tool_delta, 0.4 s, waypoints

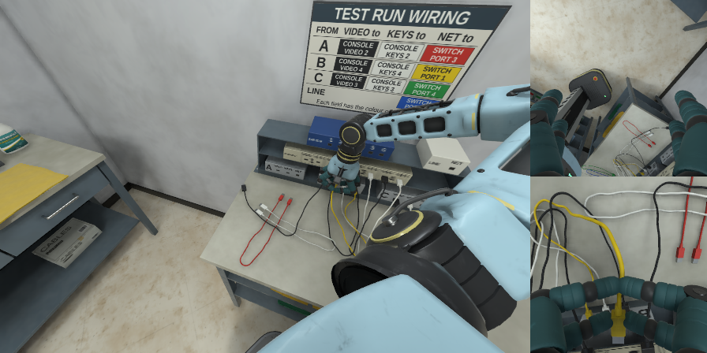R 228 478 418, 0 100 0, -87 0 49, 0, tips 19 -5 108, 19 6 108, -19 11 107, -19 -12 107. L -494 73 100, 0 100 0, -22 0 97, 112, tips 19 66 131, 19 -66 131, -19 -66 131, -19 66 131. Base. Head -38 45. Camera 647, 0 71 71, 100 0 0

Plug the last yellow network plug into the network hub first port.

R457554442500496481500t500511490i500484484m500485488r500516487 L500501500500500500500 B500500500
